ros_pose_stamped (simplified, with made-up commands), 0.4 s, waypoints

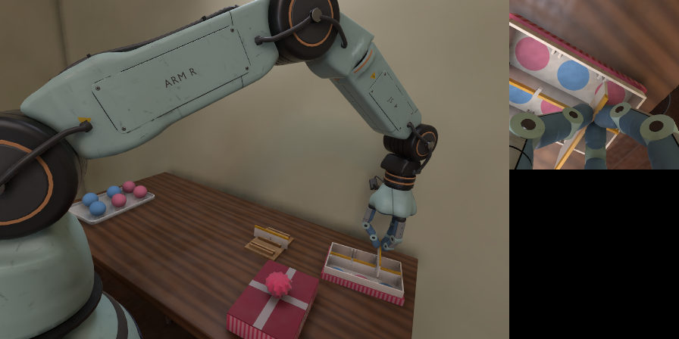R 511 -327 82, 0 0 -100, 16 -99 0, 0, tips 0 -9 146, 6 5 145, -5 4 146. Base. Camera -124 -356 435, 80 50 -33, 55 -83 7
pose: {position: {x: 0.5112, y: -0.3266, z: 0.0825}, orientation: {x: -0.997, y: -0.078, z: -0.002, w: 0.000}}
gripper: {position: 0.0000}
thumb: {thumb_x: 0.0000, thumb_y: -0.0091, thumb_z: 0.1459}
index: {index_x: 0.0064, index_y: 0.0045, index_z: 0.1453}
middle: {middle_x: -0.0048, middle_y: 0.0044, middle_z: 0.1457}
base: {forward: 0.0000, left: 0.0000, turn_left: 0.000}

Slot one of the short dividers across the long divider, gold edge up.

pose: {position: {x: 0.5105, y: -0.3269, z: 0.0748}, orientation: {x: -0.997, y: -0.078, z: 0.008, w: 0.023}}
gripper: {position: 0.0040}
thumb: {thumb_x: 0.0000, thumb_y: 0.0054, thumb_z: 0.1375}
index: {index_x: -0.0096, index_y: -0.0056, index_z: 0.1344}
middle: {middle_x: 0.0118, middle_y: -0.0064, middle_z: 0.1327}
base: {forward: -0.0001, left: 0.0000, turn_left: 0.000}
